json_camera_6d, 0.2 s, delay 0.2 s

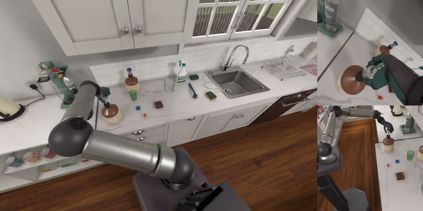R -386 -42 812, 0 64 77, -11 -76 64, 27, tips 14 24 124, 24 66 125, 7 66 124, -10 43 56, -22 42 51. Base. Camera 833, 0 -65 -76
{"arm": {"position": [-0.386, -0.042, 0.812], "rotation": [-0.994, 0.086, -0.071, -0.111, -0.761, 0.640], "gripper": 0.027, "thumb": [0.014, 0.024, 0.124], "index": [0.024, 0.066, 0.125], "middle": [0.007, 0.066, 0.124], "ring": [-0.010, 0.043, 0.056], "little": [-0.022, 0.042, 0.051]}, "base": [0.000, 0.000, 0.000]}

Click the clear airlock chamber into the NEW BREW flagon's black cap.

{"arm": {"position": [-0.387, -0.044, 0.808], "rotation": [-0.994, 0.087, -0.069, -0.111, -0.757, 0.644], "gripper": 0.012, "thumb": [0.019, 0.054, 0.114], "index": [0.022, 0.050, 0.120], "middle": [0.006, 0.055, 0.120], "ring": [-0.010, 0.043, 0.056], "little": [-0.022, 0.042, 0.051]}, "base": [0.000, 0.000, 0.000]}
